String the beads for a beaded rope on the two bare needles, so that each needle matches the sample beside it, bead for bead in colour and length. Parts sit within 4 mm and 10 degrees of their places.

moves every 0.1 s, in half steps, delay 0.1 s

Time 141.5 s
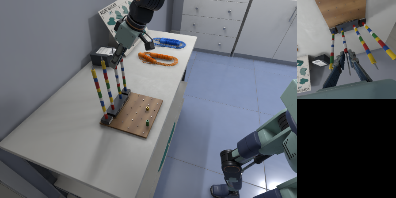C544 R469595395451585519465500406024e559488334

R500500500
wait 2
R511500496
R526502490
R542506481
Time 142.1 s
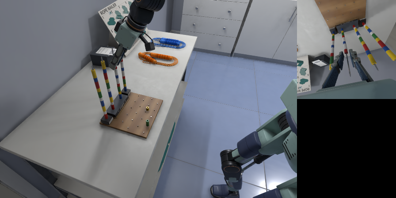C544 R471596394452585519465501406023e561486334

R553514472
R557532459499500498500
R556548448
R543556446
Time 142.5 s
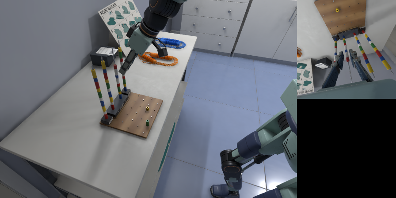C544 R481599388452585519465500406023e566481336

R538560449499500498500
R536560450
R535558448e517518584
R534556447497500499500e506528568
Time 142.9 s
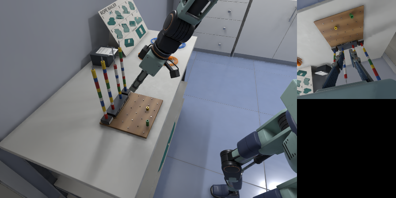C544 R491614376453586519464501407023e572482353

R534562438e495536560
R534562442e488542552
R531556448499498498500e483542539
R527546458
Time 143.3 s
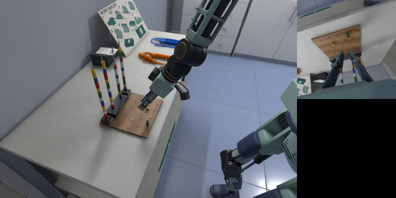C544 R498626365453586519464500407023e571488362

R517530472
R512518484
R505508493
hold
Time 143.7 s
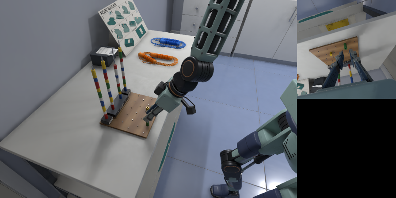C544 R502633358453586518465501406023e568494366

hold
R498510501
R495520503
R491528505
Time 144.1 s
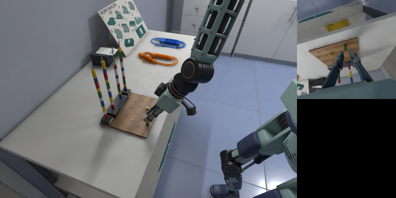C544 R502635358453587518465500406023e566496367

R491532505
R492526502
R496516500
R498506501
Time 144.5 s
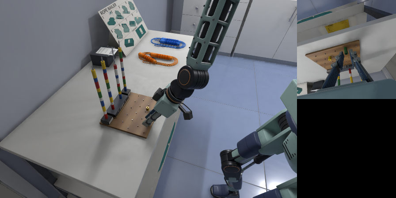C544 R500641359453587518465500406023e564501369

hold
hold
R500500500500500500486
hold
